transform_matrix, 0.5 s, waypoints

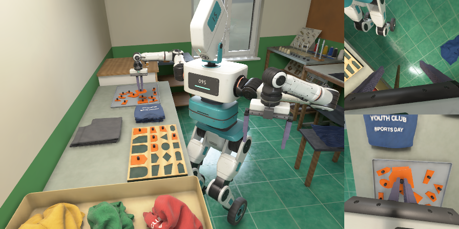R 61 -668 890, -1 -1 -100, 70 -71 0, 13. L 320 430 1015, 0 0 -100, -35 94 0, 128. Base. Camera 1079 702 1529, -62 -63 -46, -70 72 -4
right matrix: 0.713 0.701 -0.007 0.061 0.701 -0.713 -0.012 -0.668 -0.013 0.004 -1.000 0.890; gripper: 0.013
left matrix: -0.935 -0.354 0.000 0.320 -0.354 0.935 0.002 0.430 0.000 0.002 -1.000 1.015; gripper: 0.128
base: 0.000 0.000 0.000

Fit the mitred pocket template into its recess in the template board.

right matrix: 0.763 0.646 0.000 0.210 0.646 -0.763 -0.001 -0.534 0.000 0.001 -1.000 0.891; gripper: 0.007
left matrix: -0.935 -0.354 0.000 0.320 -0.354 0.935 0.001 0.430 0.000 0.001 -1.000 1.015
